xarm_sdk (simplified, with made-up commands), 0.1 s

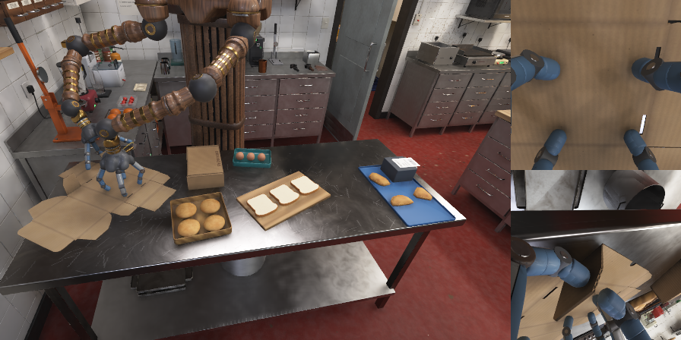R 526 -316 923, 7 62 -78, 8 78 63, 19, tips 0 -22 157, 134 0 167, 0 17 155, -139 0 163. L 688 -135 901, 1 0 -100, -62 78 -1, 112, tips 0 65 178, 64 0 179, 1 -67 179, -66 -1 179. Base. Camera 1482 672 1723, -78 -19 -59, -26 96 4
right.set_servo_cartesian([526.2, -316.1, 922.8, 141.2, 0.1, 174.1])
right.set_gripper_position(84)
right.move_thumb(0.0, -22.3, 156.9)
right.move_index(134.4, -0.1, 167.2)
right.move_middle(0.1, 16.5, 155.3)
right.move_ring(-139.1, 0.1, 163.3)
left.set_servo_cartesian([688.4, -134.5, 901.1, -179.6, 0.1, -141.7])
left.set_gripper_position(487)
left.move_thumb(0.0, 64.7, 178.5)
left.move_index(64.2, -0.4, 178.7)
left.move_middle(0.8, -66.8, 179.1)
left.move_ring(-65.7, -0.8, 179.0)
base.move(0.0, 0.0, 0.0)

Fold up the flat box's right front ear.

right.set_servo_cartesian([527.4, -311.2, 909.3, 143.7, 0.0, 174.1])
right.set_gripper_position(70)
right.move_thumb(0.0, -21.6, 158.8)
right.move_index(129.4, -0.1, 170.2)
right.move_middle(0.1, 15.5, 155.3)
right.move_ring(-131.1, 0.1, 169.3)
left.set_servo_cartesian([688.0, -133.9, 880.4, -179.9, 0.3, -141.5])
left.set_gripper_position(484)
left.move_thumb(0.0, 64.7, 178.1)
left.move_index(63.9, -8.3, 180.8)
left.move_middle(1.5, -65.7, 179.2)
left.move_ring(-62.6, -5.7, 180.7)
base.move(0.0, 0.2, 0.0)
